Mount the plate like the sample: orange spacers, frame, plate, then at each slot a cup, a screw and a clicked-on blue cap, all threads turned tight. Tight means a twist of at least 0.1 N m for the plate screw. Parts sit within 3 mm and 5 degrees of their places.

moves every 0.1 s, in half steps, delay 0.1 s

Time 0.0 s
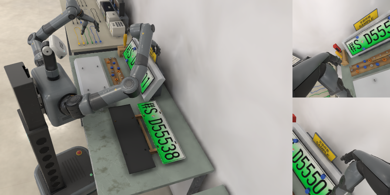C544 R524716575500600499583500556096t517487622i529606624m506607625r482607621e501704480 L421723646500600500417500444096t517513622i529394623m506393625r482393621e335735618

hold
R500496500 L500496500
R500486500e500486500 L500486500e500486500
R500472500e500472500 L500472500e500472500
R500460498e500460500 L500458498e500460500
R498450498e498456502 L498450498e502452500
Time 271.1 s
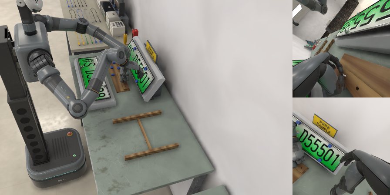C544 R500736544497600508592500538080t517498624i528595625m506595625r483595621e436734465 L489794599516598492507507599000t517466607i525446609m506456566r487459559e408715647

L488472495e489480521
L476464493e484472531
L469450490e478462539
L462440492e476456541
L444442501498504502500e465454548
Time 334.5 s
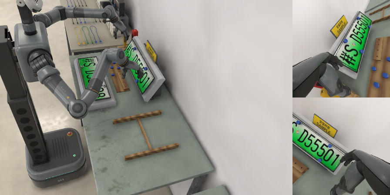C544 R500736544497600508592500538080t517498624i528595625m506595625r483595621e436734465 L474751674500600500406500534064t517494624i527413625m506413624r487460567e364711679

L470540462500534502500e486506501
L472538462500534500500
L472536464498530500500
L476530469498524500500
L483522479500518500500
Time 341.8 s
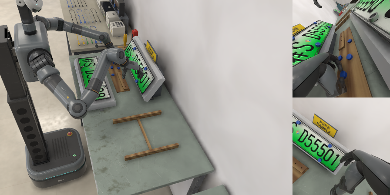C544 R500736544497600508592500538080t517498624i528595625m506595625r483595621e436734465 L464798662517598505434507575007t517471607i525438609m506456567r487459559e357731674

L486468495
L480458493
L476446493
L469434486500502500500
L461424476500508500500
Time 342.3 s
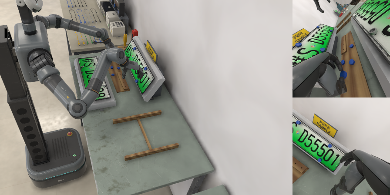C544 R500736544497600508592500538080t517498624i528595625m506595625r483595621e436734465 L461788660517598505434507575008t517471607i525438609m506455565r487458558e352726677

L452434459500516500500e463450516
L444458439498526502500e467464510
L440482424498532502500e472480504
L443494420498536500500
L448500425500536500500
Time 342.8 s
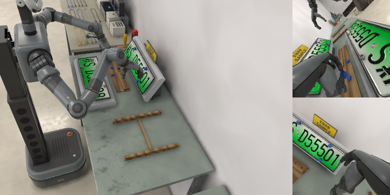C544 R500736544497600508592500538080t517498624i528595625m506595625r483595621e436734465 L449775649518598503446507584008t517471607i525438609m506455565r487458558e342716680

L456500435500530500500
L465502450498522502500
L476500467498516502500
L487500481
L496500494500504500500
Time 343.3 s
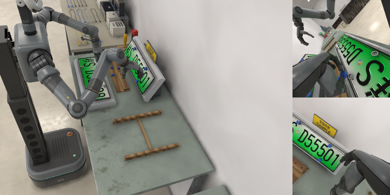C544 R500736544497600508592500538080t517498624i528595625m506595625r483595621e436734465 L436775632518598498471507595008t517471607i525438609m506455565r487458558e340715680

hold
hold
L500500500
hold
hold
L500514500498500500500
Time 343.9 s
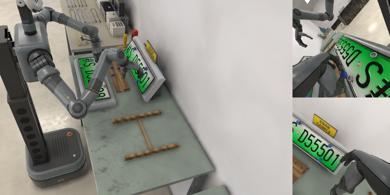C544 R500736544497600508592500538080t517498624i528595625m506595625r483595621e436734465 L436775631518598498473507596008t517471607i525438609m506455565r487458558e340716680

L500530502
L500532502498500500500
L500528502498500500500
L500518500
L502510500
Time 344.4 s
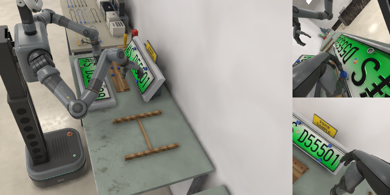C544 R500736544497600508592500538080t517498624i528595625m506595625r483595621e436734465 L436782631517598496472509596008t517471607i525438609m506455565r487458558e340719680

L502508500
L500506500
L500504500
hold
hold
hold
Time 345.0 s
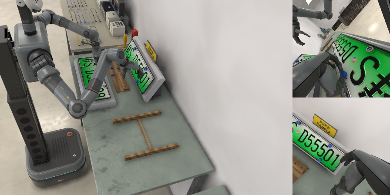C544 R500736544497600508592500538080t517498624i528595625m506595625r483595621e436734465 L436783631518598496473509596008t517471607i525438609m506455565r487458558e340720679

hold
Lt500498500i500502499
Lt500501500i500501500
Li500499500
Lt500502500i500498500
Lt500503500i500497500
hold
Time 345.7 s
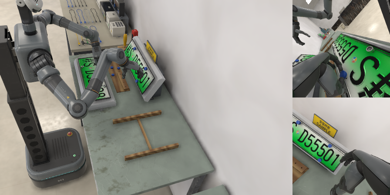C544 R500736544497600508592500538080t517498624i528595625m506595625r483595621e436734465 L436783631518598496472509596010t517472607i525436609m506455565r487458558e340720679

Lt500501500i500498500m500501504r500501504
Lm500501507r500501505
L498494498i500499500m500501507r500501506
L498484498m500500505r500501505
L500482500500500504500t500495500i499505500m500500504r500501504
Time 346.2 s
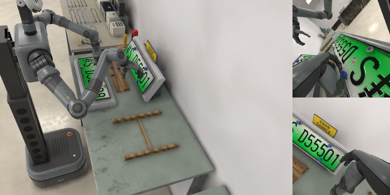C544 R500736544497600508592500538080t517498624i528595625m506595625r483595621e436734465 L436782631518598496472509596012t517474607i526434609m506456572r487459563e340720679

L502488500499500512500
L502494500501502518500i499505500
L502498500501502520500i499505500
L500500500501500518500t500499500i499505500
L500498500501500512500t500498500
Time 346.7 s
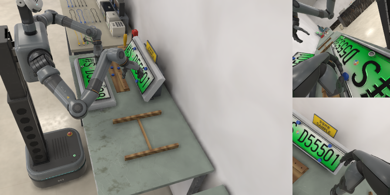C544 R500736544497600508592500538080t517498624i528595625m506595625r483595621e436734465 L436780631505600496472505596003t517469607i525441609m506456575r487460566e345720679

Lt500497500
L498500500500500502500t500496500
Lt500496500
Lt500500499i500502499
Lt501498499i500504498m500500498r500499498
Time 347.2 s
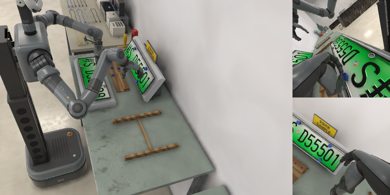C544 R500736544497600508592500538080t517498624i528595625m506595625r483595621e436734465 L436780631500600496472504596000t517465607i525444609m506456575r487460566e347721679

Lt500501500i500501500m500500499r500499500
Lt500497499i500502499m500500499
Lt499499501i500498501m500500501r500500501
Lt500499501
L500504500
L502514500
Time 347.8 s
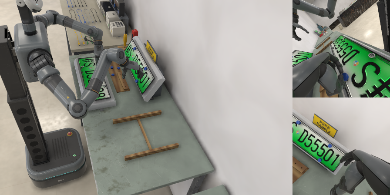C544 R500736544497600508592500538080t517498624i528595625m506595625r483595621e436734465 L436780631500600496472504596000t517463608i525445609m506456575r487459566e347721679

L500520498
L500520498
L498520498
L498526498
L498530500t499501502
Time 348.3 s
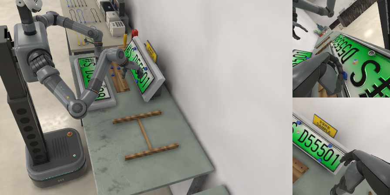C544 R500736544497600508592499538080t517498624i528595625m506595625r483595621e436734465 L436783631501600496472504596000t518462606i525446608m506456575r487459566e348722679

L498536500t499502502
L498538500t500499501i500502500m500500499r500500499
Lt500497501i499504500m500500497r500500497
Lt501495501i500504499
Li500504500m500500497r500500497
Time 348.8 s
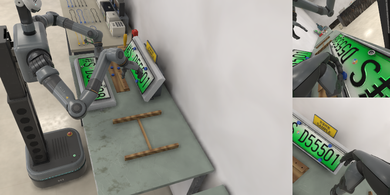C544 R499736543497600508592499538080t517498624i528595625m506595625r483595621e436734465 L436784630501600497472504596000t518463603i525446606m506456573r487459564e348723679

Lm500500497r500500497
Lm500500497
Lm500500497r500500497
hold
Lm500500497r500499497
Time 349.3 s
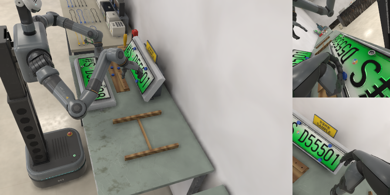C544 R499736543497600508592499538080t517498624i528595625m506595625r483595621e436734465 L436784630501600497472504596000t518461602i525447605m506456568r487459560e348723679

L498528506t500499503i500502501m500500499r500500499
L498516506t499503504i500497503m500500502r500501503
L498504506t499507505i501493504m500500506r500502506e498492502
L498490504t499509505i501492504m500500507r500501506e498486504
L498482504t499510505i501491504r500500505
L498480500t499507502i500495501m500500503r500499503
